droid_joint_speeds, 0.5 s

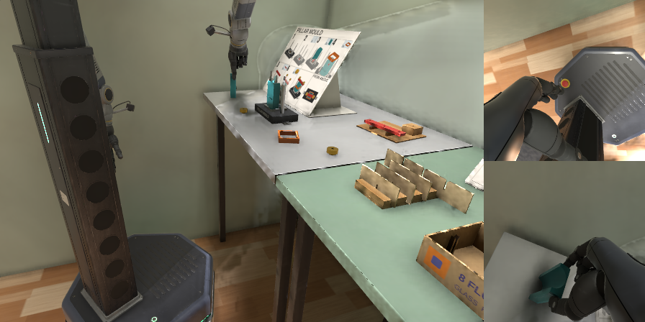R joints 5 53 -97 47 56 -24 13, 542 61 888, 0 0 -100, 71 71 0, 29, tips 15 17 124, 15 78 125, 6 44 67, -10 40 60, -21 41 54. L joints 12 -21 5 39 16 -29 53, 42 153 637, -16 -71 -69, 2 -70 72, 96, tips 15 12 123, 21 -106 124, 4 -106 125, -13 -107 122, -28 -104 102. Torso joints 793. Base. Camera -375 -800 1109, 67 60 -43, 67 -74 1

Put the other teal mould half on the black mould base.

[0.48, 0.12, -0.20, 0.35, 0.29, -0.04, -0.38, 0.85, 0.000, 0.000, 0.000, 0.000, 0.000, 0.000, 0.000, 0.000, -0.007, -0.001, 0.003, -0.005, -0.001, 0.002, -0.005, 0.00, 0.00, 0.00, -0.01, 0.00, 0.00, 0.00, 0.00, 0.000, 0.000, 0.000, 0.000, 0.000, 0.000, 0.000, 0.000, 0.000, 0.000, 0.000, 0.000, 0.000, 0.000, 0.000, 0.001, 0.000, 0.000, 0.000]
